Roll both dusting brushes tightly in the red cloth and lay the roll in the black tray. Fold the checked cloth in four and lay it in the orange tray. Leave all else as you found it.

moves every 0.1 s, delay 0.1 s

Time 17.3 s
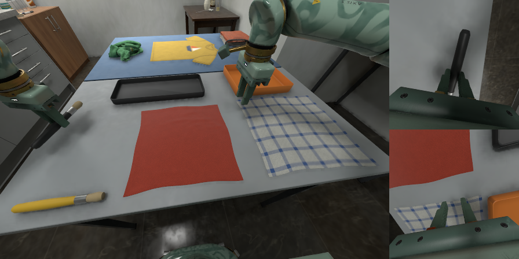C551 R539569337500600500487500599032e598520296 L396575316500600500401500515019e370535250

L548493506500518500500
L552499506500518500500
L551500505500518500500
L551499505500518500500
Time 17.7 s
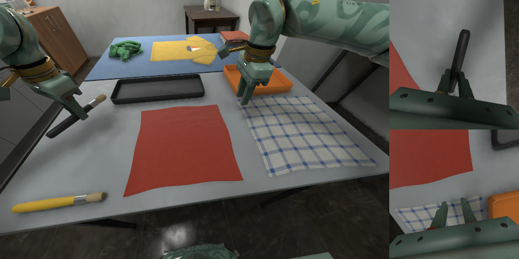C551 R539569337500600500488500599032e598520296 L416570319500600500409500541019e376532260

L552499505500518499500
L551499506500518499500e527503528
L551499506500518499500e530504528
L552499505500518500500e533503527
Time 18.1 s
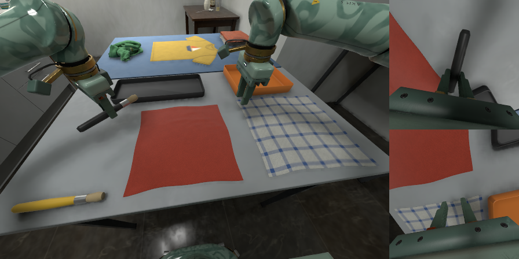C551 R539569337500600500487500599032e598520296 L437570322500600500423500564019e387532272

L552498505501518500500
L552499506501519499500
L550500506500518499500
L551500506500518499500
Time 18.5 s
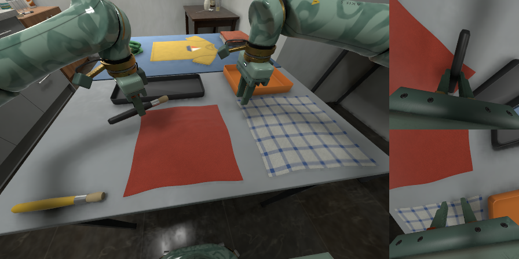C551 R539569337500600500487500599032e598520296 L462570325500600500447500585019e406533286

L550500506501518500500e543506517
L545507505501518500500e540513513
L537515504501518499500e534519509
L523522503501516499500e521524504
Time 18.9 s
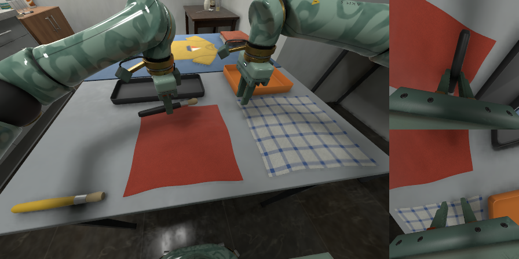C551 R539569337500600500487500599032e598519296 L482572327499600500471500596019e423537292

L511527501501514500500e511528501
L503526500500508500500
L500521500500503500500
L499511499
